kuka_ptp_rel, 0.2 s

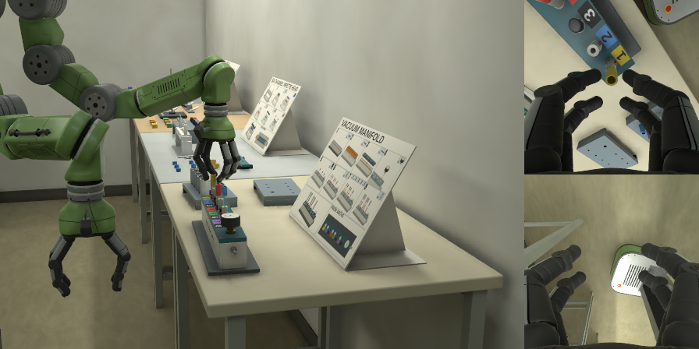R joints 43 -23 70 51 139 121 -100, 367 -462 934, 0 0 -100, -96 -27 0, 68, tips 18 -42 146, 18 42 146, -18 42 146, -18 -42 147. L joints -10 7 37 68 122 145 104, 534 113 987, 0 0 -100, -88 47 0, 23, tips 19 19 147, 18 -20 147, -18 -18 146, -18 18 146. Torso joints 838. Base. Camera 680 -1531 1384, -2 97 -23, 100 2 0

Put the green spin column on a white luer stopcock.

R: GRIP(68.2)
L: PTP_REL {A1 0.00, A2 -0.55, A3 2.36, A4 -0.66, A5 -2.04, A6 2.55, A7 -2.03}
L: GRIP(23.3)
